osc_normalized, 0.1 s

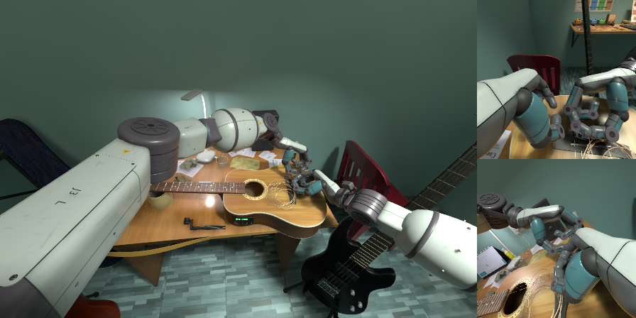R 669 -269 109, 32 83 -45, 93 -37 -3, 0, tips 24 51 132, 28 64 135, 9 56 80. L 729 -317 111, -49 -13 -86, -26 97 0, 5, tips 24 -40 133, 27 -76 135, 8 -54 93. Base. Head -6 40. Camera 224 -8 636, 76 -8 -64, -10 -99 0

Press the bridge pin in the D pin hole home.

[0.000, 0.000, 0.000, 0.000, 0.000, 0.000, 1.00, 0.000, 0.000, 0.000, 0.000, 0.000, 0.000, 0.000, 0.000, 0.000, 0.000, 0.000, 0.000, 0.000, 0.000, 0.000, 0.93, 0.000, 0.000, 0.000, 0.000, 0.000, 0.000, 0.000, 0.000, 0.000, 0.000, 0.000, 0.000, 0.000, 0.000]
